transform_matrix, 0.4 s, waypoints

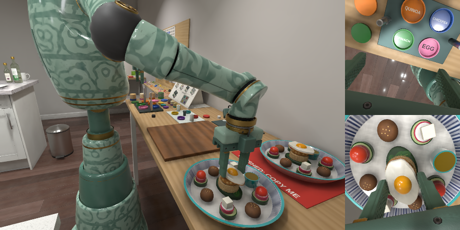R 287 -586 76, -1 0 -100, 99 -17 -1, 46. L 308 353 192, 0 0 -100, 0 -100 0, 110. Base. Camera -33 -863 357, 42 85 -32, 90 -44 2
right matrix: 0.171 0.985 -0.009 0.287 0.985 -0.171 0.002 -0.586 0.000 -0.009 -1.000 0.076; gripper: 0.046
left matrix: 1.000 0.000 0.002 0.308 0.000 -1.000 0.000 0.353 0.002 0.000 -1.000 0.192; gripper: 0.110
base: 0.000 0.000 0.000

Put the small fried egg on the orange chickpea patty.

right matrix: 0.174 0.985 -0.008 0.287 0.985 -0.174 -0.003 -0.586 -0.005 -0.007 -1.000 0.072; gripper: 0.045
left matrix: 1.000 0.000 0.003 0.307 0.000 -1.000 0.000 0.353 0.003 0.000 -1.000 0.191
